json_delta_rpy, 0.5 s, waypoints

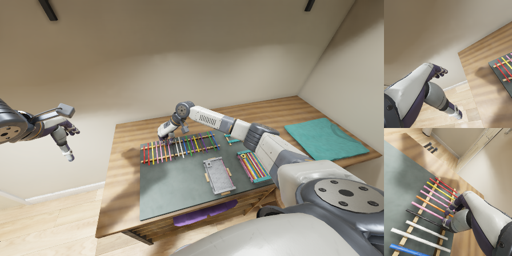R 590 -110 854, -1 0 -100, 25 97 0, 1, tips 15 35 125, 16 58 125, 6 44 74, -9 40 65, -21 39 59. L 546 201 1069, 0 0 -100, -100 0 0, 96, tips 15 12 123, 21 -106 124, 4 -106 125, -13 -107 122, -28 -104 102. Base. Camera 124 -34 1430, 64 -30 -71, -42 -91 0

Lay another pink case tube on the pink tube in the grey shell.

{"right": {"position": {"x": 0.1, "y": -0.3, "z": -15.9}, "grip": 0.00, "thumb": {"thumb_x": 0.1, "thumb_y": -0.7, "thumb_z": -0.1}, "index": {"index_x": -0.9, "index_y": -0.1, "index_z": 0.0}, "middle": {"middle_x": -0.1, "middle_y": 0.0, "middle_z": -0.6}, "ring": {"ring_x": 0.0, "ring_y": 0.0, "ring_z": 0.1}, "little": {"little_x": -0.7, "little_y": 0.0, "little_z": 0.4}}, "left": {"position": {"x": -0.3, "y": -0.4, "z": 0.4}, "rotation": {"roll": -0.1, "pitch": 0.0, "yaw": 0.0}}, "base": {"forward": 0.1, "left": 0.3, "turn_left": 0.0}}
